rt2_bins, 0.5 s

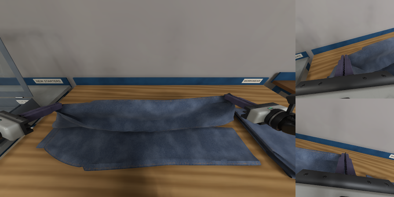R 537 -406 189, 95 17 -26, 18 -98 0, 5. L 466 399 195, 90 -29 -31, -30 -95 0, 2. Base. Head 0 40. Camera 156 0 501, 76 0 -64, 0 -100 0

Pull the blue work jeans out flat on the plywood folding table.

0 83 127 101 128 128 128 255 91 128 111 128 128 128 255 128 128 128 128 128
